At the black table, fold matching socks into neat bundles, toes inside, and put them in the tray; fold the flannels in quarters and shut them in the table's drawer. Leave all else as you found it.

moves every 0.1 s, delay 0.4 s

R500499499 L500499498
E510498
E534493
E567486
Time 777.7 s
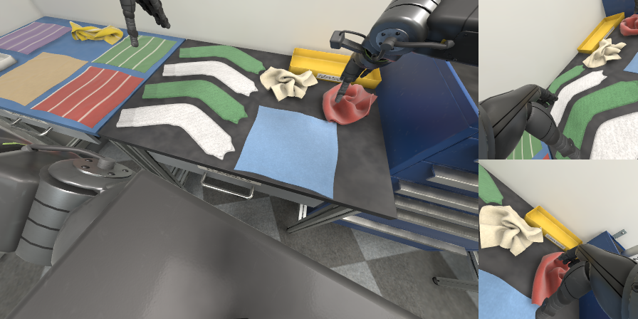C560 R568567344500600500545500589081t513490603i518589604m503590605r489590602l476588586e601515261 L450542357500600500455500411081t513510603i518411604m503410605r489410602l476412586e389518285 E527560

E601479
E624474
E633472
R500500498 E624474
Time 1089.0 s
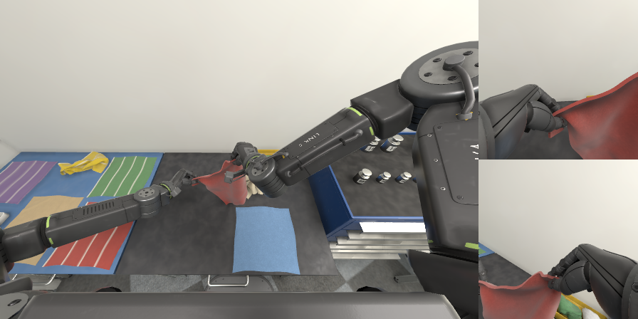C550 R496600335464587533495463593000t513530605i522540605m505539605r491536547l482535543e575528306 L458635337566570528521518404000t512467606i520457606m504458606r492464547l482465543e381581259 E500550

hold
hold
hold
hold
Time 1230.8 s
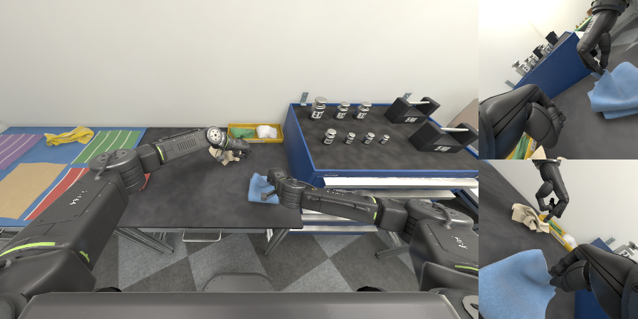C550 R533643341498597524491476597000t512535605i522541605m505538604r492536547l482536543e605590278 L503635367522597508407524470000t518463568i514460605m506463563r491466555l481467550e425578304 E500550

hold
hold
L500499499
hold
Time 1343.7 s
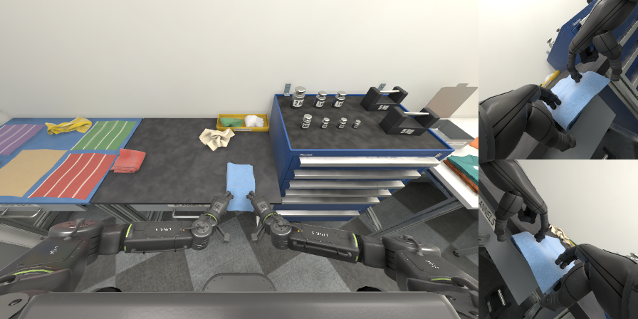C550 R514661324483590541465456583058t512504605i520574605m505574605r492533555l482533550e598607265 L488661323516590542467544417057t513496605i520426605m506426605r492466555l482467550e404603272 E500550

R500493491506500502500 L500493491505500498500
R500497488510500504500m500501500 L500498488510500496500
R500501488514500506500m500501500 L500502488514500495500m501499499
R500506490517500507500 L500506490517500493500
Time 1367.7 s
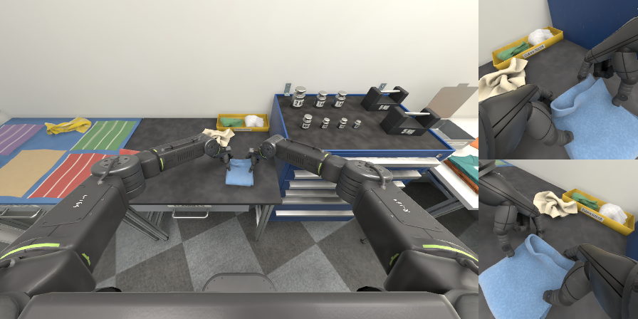C550 R511652367468589468480527594043t513512605i520567605m505567605r492534555l482533550e574584302 L489652369533589468482473406043t513488605i520433606m505433606r492466556l482467550e429581303 E500550

R500497512 L500497510
R500497513 L500497511
R500496513 L500496511
R500493512 L499493510
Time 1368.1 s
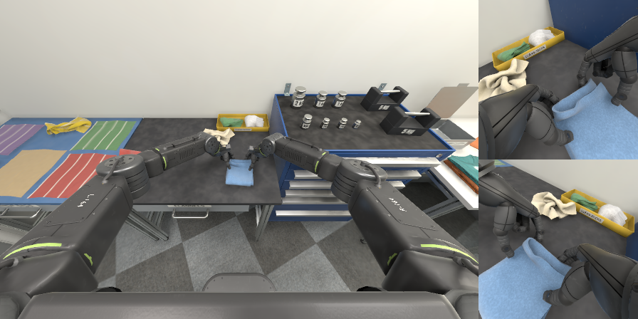C550 R511652370468589467480527594043t513512605i520567605m505567605r492534555l482533550e571584303 L489652372533589468481473406042t513488605i520433606m505433606r492466556l482467550e432581304 E500550

R499489511 L498489509
R500484510 L495484508
R499479507 L494479506
R500473504 L492473503
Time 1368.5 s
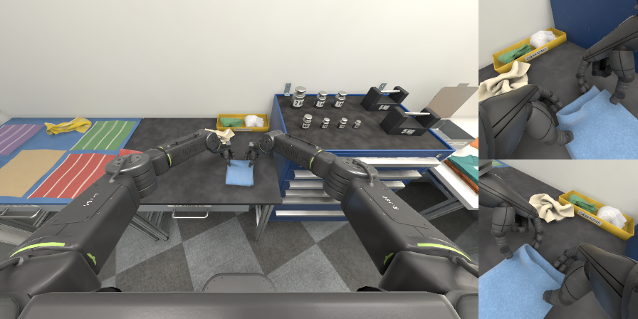C550 R511651374468589467480527594043t513512605i520567605m505567605r492534555l482533550e566583304 L489651375533589468481472406042t513488605i520433606m505433606r492466556l482467550e437581305 E500550

R500469501e509484505 L491469500e484482503
R500467497 L490467496
R500469493 L491469494
R501478493 L493477494
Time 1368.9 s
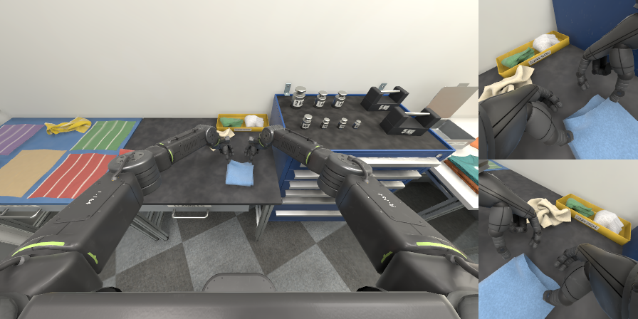C550 R511645378468589468480527594043t513512605i520567605m505567605r492534555l482533550e564580306 L488645379533589468482473406042t513488605i520433606m505433606r492466556l482467550e436579306 E500550

R501487495
hold
hold
hold
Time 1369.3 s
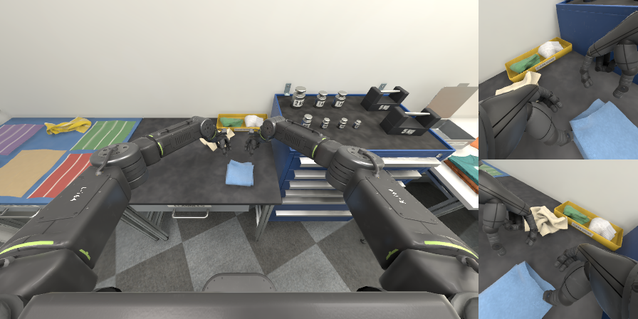C550 R511636377468589468480527594043t513512605i520567605m505567605r492534555l482533550e570575306 L485636378532589468482473405042t513488605i520433606m505433606r492466556l482467550e429573306 E500550

hold
B500503500
B500511500
B500524500
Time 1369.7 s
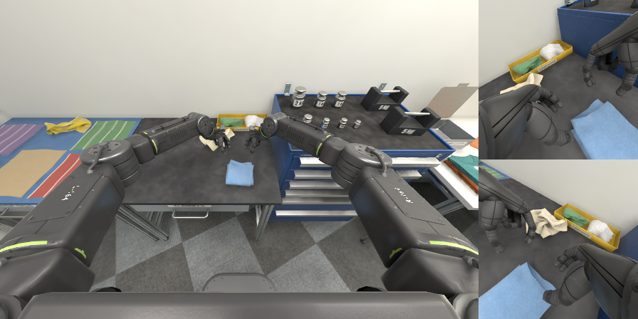C550 R511634377468589468480527594043t513512605i520567605m505567605r492534555l482533550e571575306 L484634378533589468482473406042t513488605i520433606m505433606r492466556l482467550e428572306 E500550

B500537500
B500548500
B500556500
B500562500
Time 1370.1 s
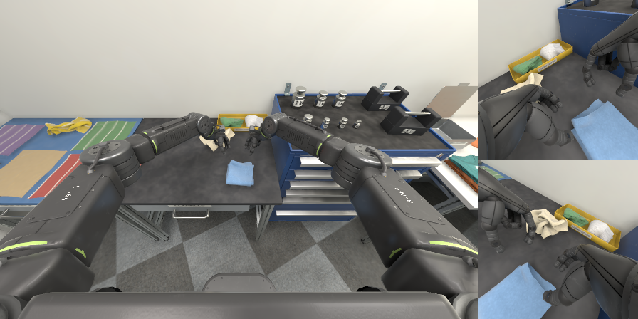C550 R510634377468589468480527594043t513512605i520567605m505567605r492534555l482533550e567575306 L484634378532589468482473406042t513488605i520433606m505433606r492466556l482467550e424572306 E500550

B500565500
B500565500
B501562501
B501557501
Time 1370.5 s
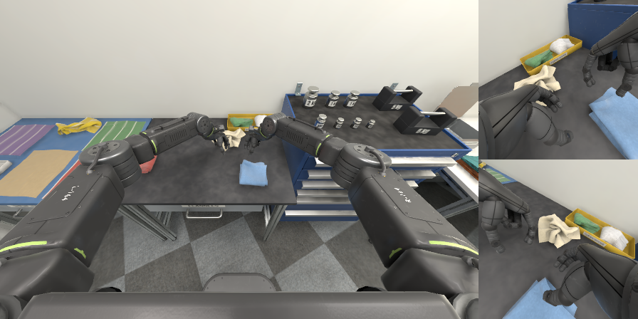C550 R511634377468589468480527594043t513512605i520567605m505567605r492534555l482533550e570575306 L484634378533589468482473406042t513488605i520433606m505433606r492466556l482467550e428572306 E500550

B500549500
B500539500
B500527500
B500514500
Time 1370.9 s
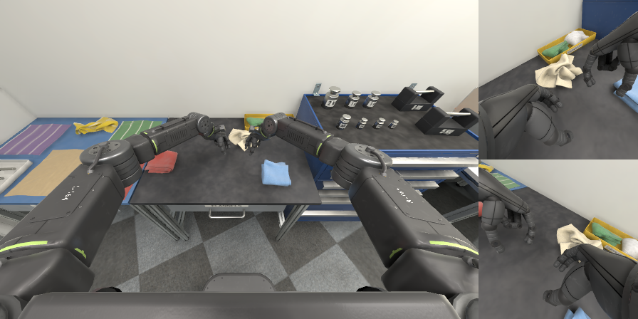C550 R511634377468589468480527594043t513512605i520567605m505567605r492534555l482533550e568575307 L484634378533589468482473406042t513488605i520433606m505433606r492466556l482467550e426572306 E500550

hold
hold
hold
hold
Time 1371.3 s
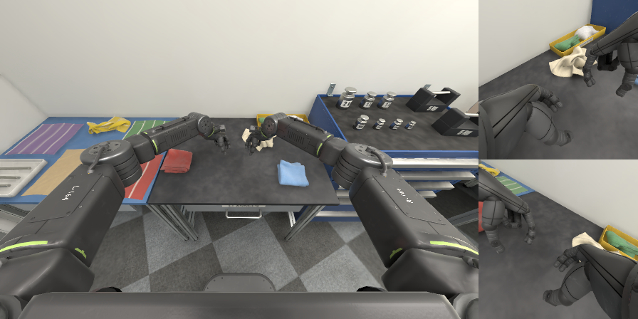C550 R512634377469589468480527594043t513512605i520567605m505567605r492534555l482533550e572575306 L485634378533589468481473406042t513488605i520433606m505433606r492466556l482467550e429572306 E500550

hold
hold
L500499498
hold
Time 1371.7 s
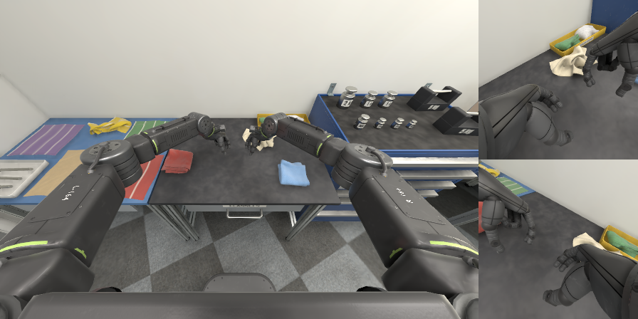C550 R511634377468589468480527594043t513512605i520567605m505567605r492534555l482533550e570575306 L484634378532589468482473406042t513488605i520433606m505433606r492466556l482467550e427572306 E500550

hold
hold
hold
R503497502501501498500t500504500i500496500m500496500 L495495496501501497500t500499500m500501500
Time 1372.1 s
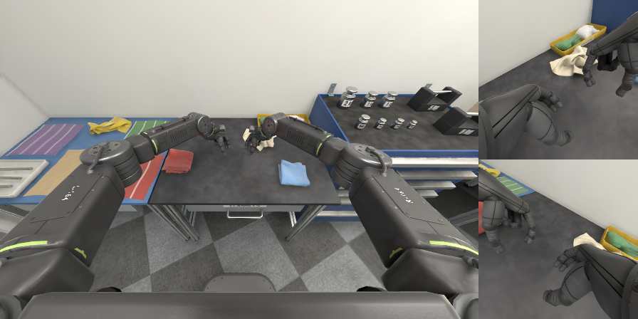C550 R511634377468589468480527594043t513512605i520567605m505567605r492534555l482533550e571575306 L484634378533589468482473406042t513488605i520433606m505433606r492466556l482467550e428572306 E500550

R506495506503501496500t500506499i499498500m500498499 L490491493501502495500t500494499i500503499m500503499r500500499
R509493510504502495500t500503500i500498500m500498500 L483487491501504492500t500498500i500503500m500503500r500501500
R510491512505502493500t500504500i500499500m500498500 L480484489502505490500t500496499m500503499r500500499
R511490514506503493500t500508499i500496500m500495499r500500498l500500499 L477482488502505488500t500501500m500501500r500500501
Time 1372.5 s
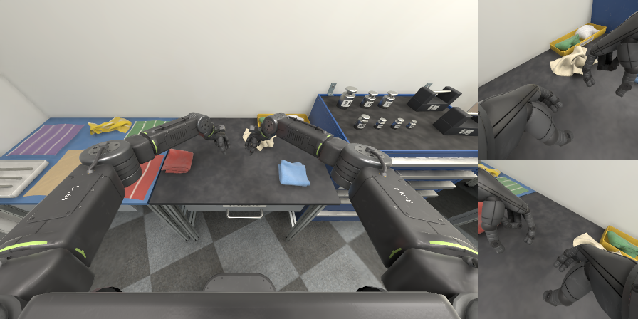C550 R511634377469590468481527594039t513513605i520565605m505565605r492534555l482533550e570575306 L484634377534589468481473406042t513488605i520433606m505433606r492466556l482467550e427572306 E500550

R512489516506503491500t500501500i500499500m500499500r500499500l500500501 L475481487502506487500
R514489517507504491500t500497500 L473479486502506486500
R515488518507504490500r500500501l500500501 L472479485501507485500
R516489519507504490500 L471478485502507485500
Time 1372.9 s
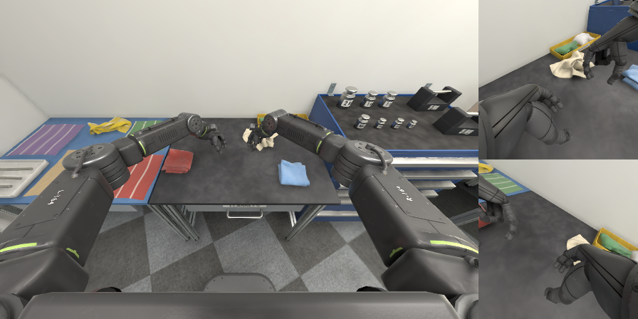C550 R515632381474593473484524596032t513518604i520563605m505563605r492534555l482533550e570572307 L479630375540586468475477406035t513484604i520436606m505436605r492466555l482467550e418573302 E500550

R516488519507503490500 L471478485502507485500r500500499
R515489518507503490500 L472478486502507485500
R514489517507503491500 L474479486502507485500
R514489517507503491500 L476480487502506486500
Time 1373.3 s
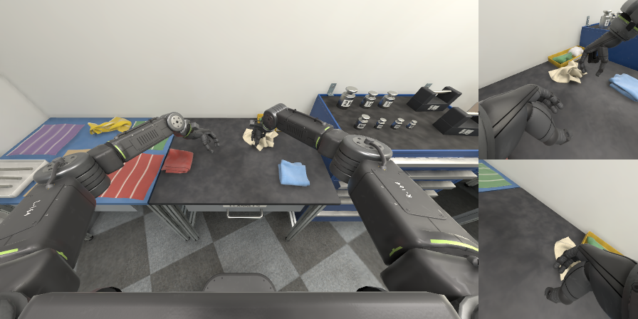C550 R520629389484597482491517598035t513516604i520563605m505563605r492534555l482533551e568569309 L469622370552579467464485408037t513485604i520436606m505436605r492466556l482467550e408575296 E500550

R513491515507503492500 L477482488502506487500
R511492513506503493500 L480484490501505489500
R510493511505503494500 L483487491501504491500
R507494506 L490490493501503494500
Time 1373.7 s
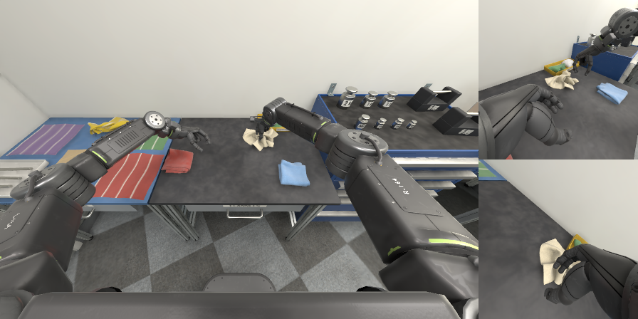C550 R525626395492599488495511599035t513515604i520563605m505563605r492534555l482533551e564567310 L462616366561571465456493410037t513485604i520436606m505436605r492466555l482467550e401577290 E500550

Le499498500
R502498499501500499500 L499498497
hold
hold
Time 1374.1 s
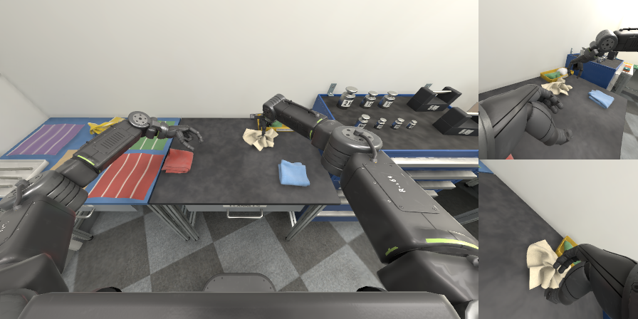C550 R528624399499600494499506600035t513515604i520563605m505563605r492534555l482533551e561565311 L456611363566565463452500413037t513485604i520436606m505436605r492466555l482467550e398578287 E500550

L501499499
hold
hold
R502500497 L502499499
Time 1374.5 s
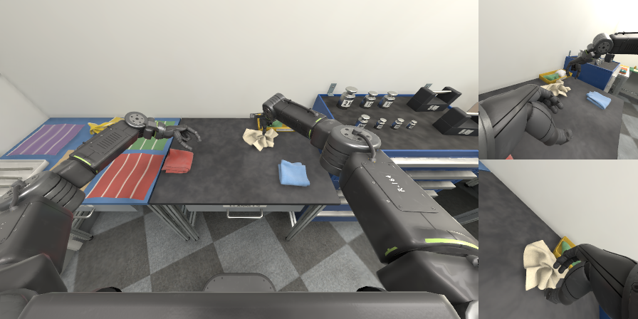C550 R528623400500600495499505600035t513515604i520563605m505563605r492534555l482533551e561565311 L455611363567564463451500413037t513485604i520436606m505436605r492466555l482467550e398578287 E500550

R502500496
hold
hold
R501499498
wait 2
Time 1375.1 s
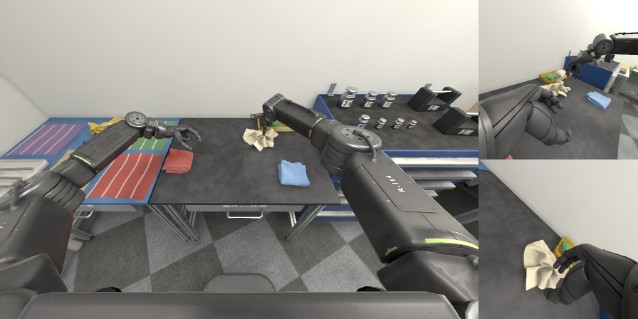C550 R528624399500600495499505600035t513515604i520563605m505563605r492534555l482533551e561565311 L455611363567564463451500413037t513485604i520436606m505436605r492466555l482467550e398578287 E500550

R501501498 L501501498
R501506498e496506501 L501507498e503508503
R501515498e496515501 L501515498e503516503
R501524498e495523501 L501524499e503524503
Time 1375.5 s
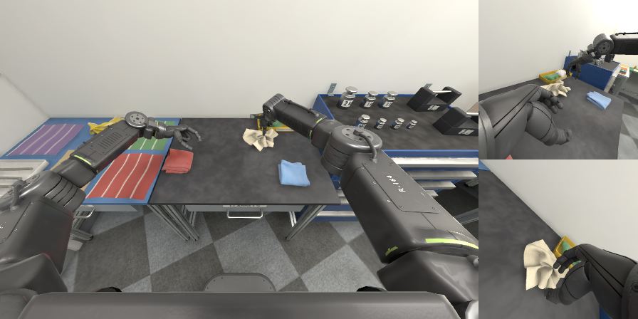C550 R528624399500600495499505600035t513515604i520563605m505563605r492534555l482533551e561565311 L455611363567564463451500413037t513485604i520436606m505436605r492466555l482467550e398578287 E500550

R501530498e495529500 L501530499e504529503
R501529498e495530500 L501530499e504529503
R501527498e495528500 L501527499e503527502
R501524498e496527500 L501524499500500500500e502526502
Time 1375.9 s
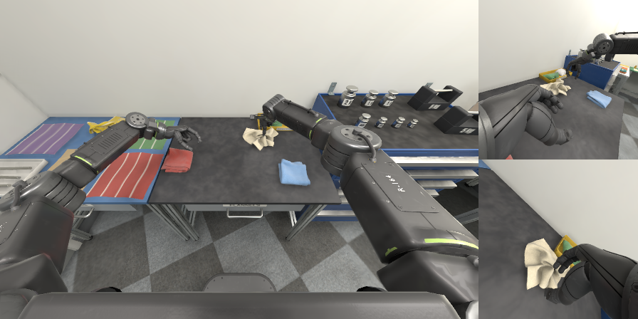C550 R528624399500600495499505600035t513515604i520563605m505563605r492534555l482533551e561565311 L455612363567564463451500413037t513485604i520436606m505436605r492466555l482467550e398578287 E500550

R500526498e496528500 L501525498e502527503
R500527498e496529500 L501527498e502529502
R500528498e496530500 L501528499e502529502
R501523498e499528500 L501524499e502528502
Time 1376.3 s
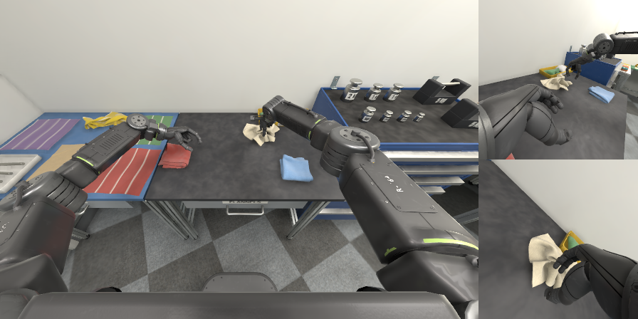C550 R528625399500600495499505600035t513515604i520563605m505563605r492534555l482533551e561566311 L456613363567564463451500413037t513485604i520436606m505436605r492466555l482467550e399578287 E500550

R501516498e499522500 L501517499e501521502
Le501512502
hold
hold
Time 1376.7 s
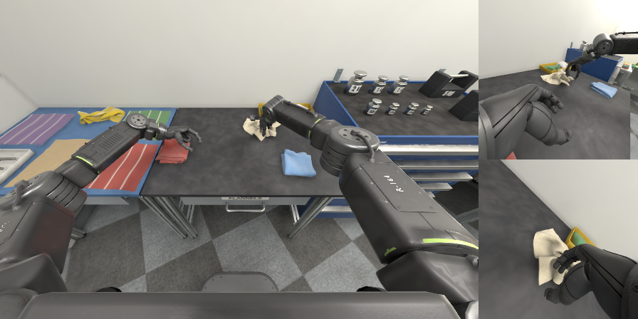C550 R528625399500600495499505600035t513515604i520563605m505563605r492534555l482533551e561565311 L456612363567564462451500413037t513485604i520436606m505436605r492466555l482467550e399578287 E500550

hold
R501503498
R501506498
R501509499
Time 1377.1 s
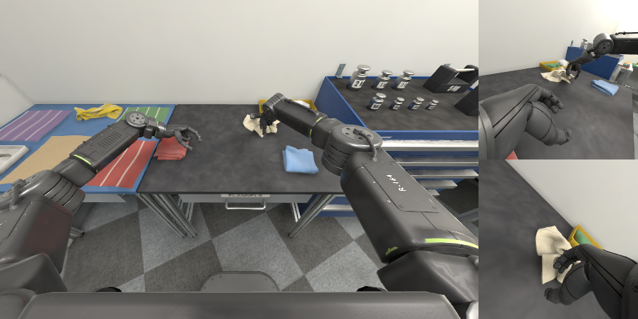C550 R528623400500600495499505600035t513515604i520563605m505563605r492534555l482533551e561565311 L456611363567564462451500413037t513485604i520436606m505436605r492466555l482467550e398577287 E500550

R501510499
R500511499
R500512499
R501512499
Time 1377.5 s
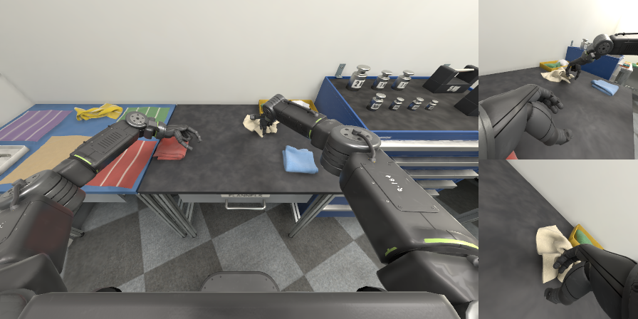C550 R528625400500600495499505600035t513515604i520563605m505563605r492534555l482533551e561566311 L456611363567564462451500413037t513485604i520436606m505436605r492466555l482467550e398577287 E500550

R501512499
R501511499
R500509499
R498505495
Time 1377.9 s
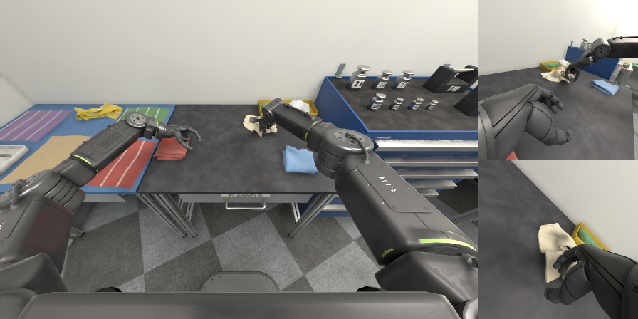C550 R528629400500600495499505600035t513515604i520563605m505563605r492534555l482533551e558568311 L456611363567564462451500413037t513485604i520436606m505436605r492466555l482467550e398577287 E500550

R495502489
R493501483500499500500
R492501479 L501499499
R491501477499498500500
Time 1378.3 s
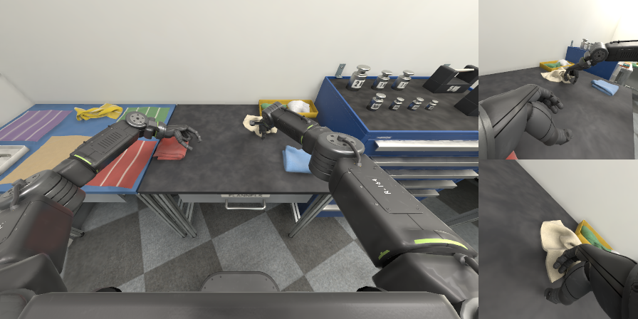C550 R528632400500600495499505600035t513515604i520563605m505563605r492534555l482533551e555570310 L456611363567564462451500413037t513485604i520436606m505436605r492466555l482467550e398577287 E500550

R490501475e520496498
R489501474499498501500
R489501473499498501500
R489501472
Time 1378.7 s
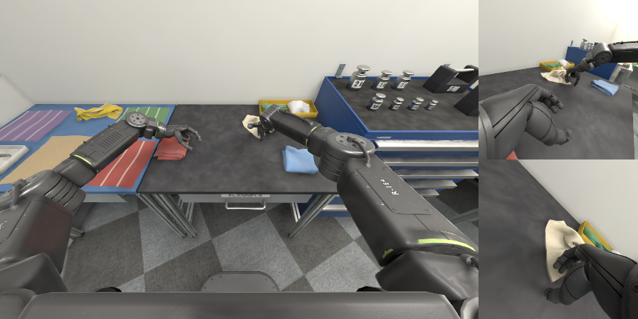C550 R525632395500600496498504600035t513515604i520563605m505563605r492534555l482533551e563569310 L456611363567564462451500413037t513485604i520436606m505436605r492466555l482467550e398577288 E500550

R488501470499498500500i500499501
R488501468499497500500
R488501467499497500500
R488501467499496500500
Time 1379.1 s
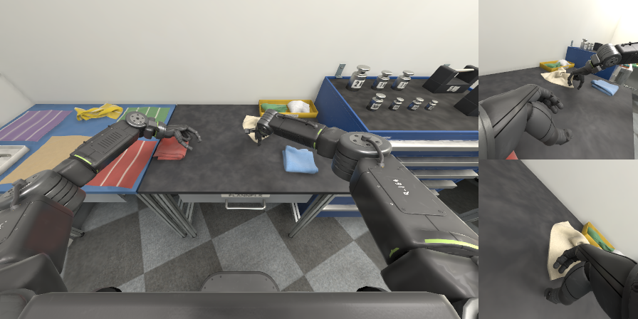C550 R521632387500600496496504600035t513515604i520564605m505563605r492534555l482533551e569568309 L456611363567564462451500413037t513485604i520436606m505436605r492466555l482467550e398577288 E500550

R488501466499496500500e511499497
R487501465499496500500i500499499e510498497
R488501464499496500500m500500501
R488501464499496500500
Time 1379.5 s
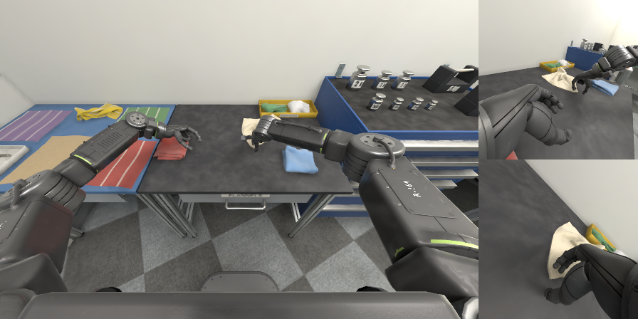C550 R518632378500600496493504600036t513515604i520564606m505563605r492534555l482533551e575568308 L456611363567564462451500413037t513485604i520436606m505436605r492466555l482467550e398577288 E500550

R489501464499495500500
R490501464499495500500
R491501464499495500500
R493501465499496500500
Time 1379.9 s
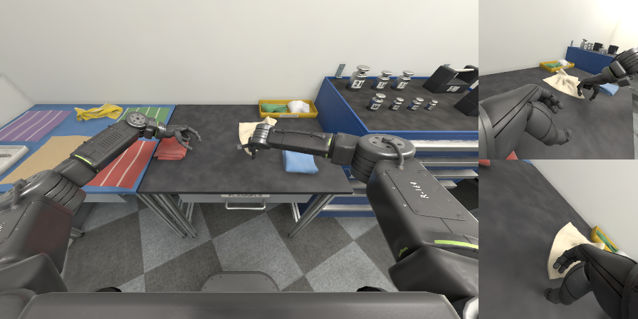C550 R513632367501600496488504599035t513515604i520563605m505563606r492534555l482533551e579568307 L456611363567564462451500413037t513485604i520436606m505436605r492466555l482467550e398577288 E500550

R494501465499496500500e508500497
R496501466499496500500i499499500e508499497
R497501467499496500500
R497501468499496500500m501500500
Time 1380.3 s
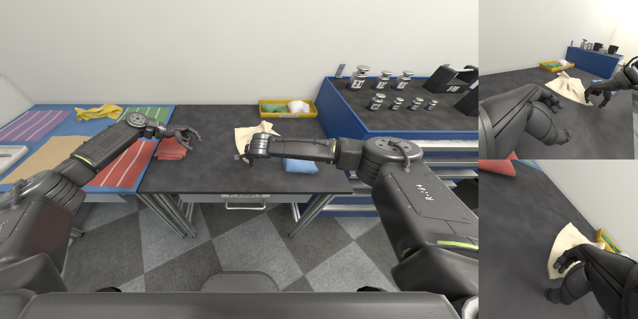C550 R510632355501600496483504598035t513515604i520563605m505563606r492534555l482533551e582569305 L456611363567564462451500413037t513485604i520436606m505436605r492466555l482467550e398577288 E500550

R497501469498496500500i500499500
R498501470499496500500
R499501472499496500500
R499501473499496500500i501499500
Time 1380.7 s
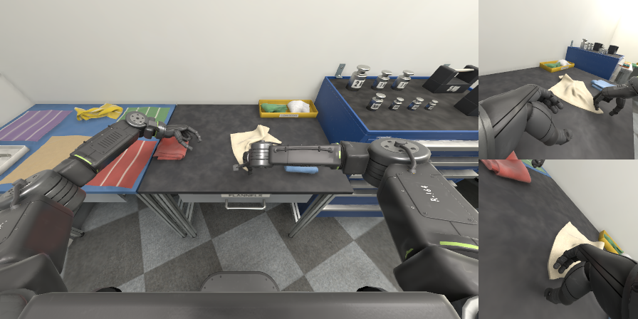C550 R509632345501600496478504598035t513515604i519563605m506563605r492534555l482533551e584568304 L455611363567564462451500413037t513485604i520436606m505436605r492466555l482467550e398577288 E500550

R500501475499497500500m499500499
R500501477499497500500
R501501479m499501500e503498499
R501501485e503499499
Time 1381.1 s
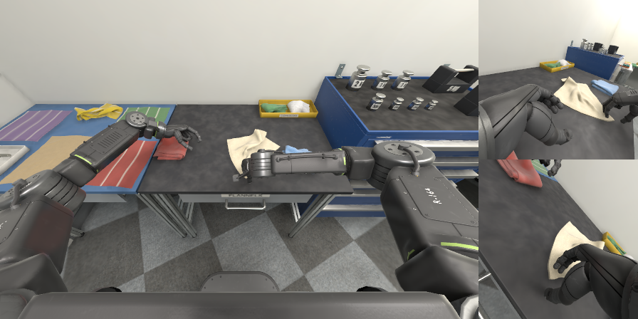C550 R508632337501600496475504597035t513515604i520563605m506563605r492534555l482533551e587569303 L456611363567564462451500413037t513485604i520436606m505436605r492466555l482467550e398577288 E500550

hold
hold
hold
hold
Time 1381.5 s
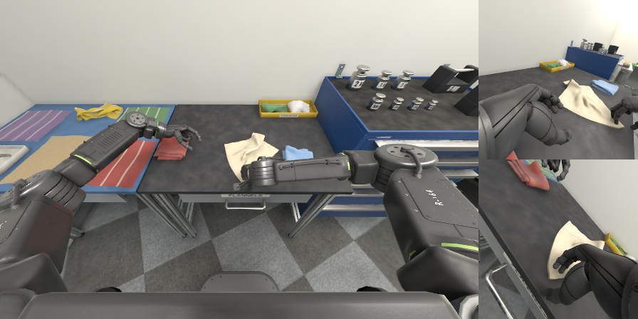C550 R508632331501600496472505596035t513515604i520563605m505563605r492534555l482533551e588570302 L456611363567564462451500413037t513485604i520436606m505436605r492466555l482467550e398577288 E500550

R500501494i499500500
R500501490
R501501486500500500500m501500501
R501501484502499501500
R502502483506499502500
R502504483510498503500
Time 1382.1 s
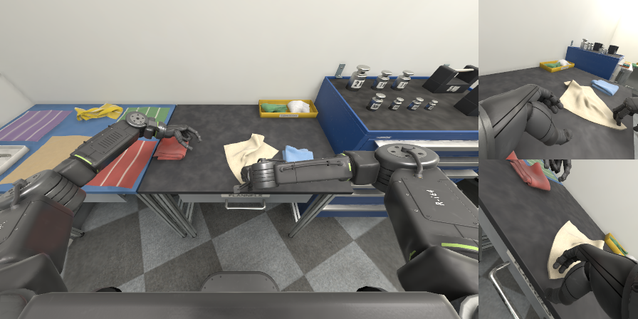C550 R508632330501600495472505596035t513515604i520563605m505564605r492534555l482533551e588570302 L456611363567564462451500413037t513485604i520436606m505436605r492466555l482467550e398577288 E500550

R503505483515498504500i501499500
R502506484519499506500e508519488
R502507485522499507500e508521487
R502507487523498508500
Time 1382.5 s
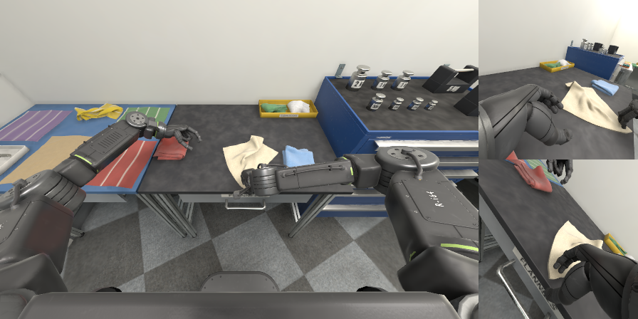C550 R508632326500600499471501596036t513515604i519564605m506563605r492534555l482533551e590572300 L456611363567564462451500413037t513485604i520436606m505436605r492466555l482467550e398577288 E500550

R502507489524498508500m499499500
R501507491523498508500m499498500e507530479
R501507492523498508500e508535473
R501507494523498508500e510538467
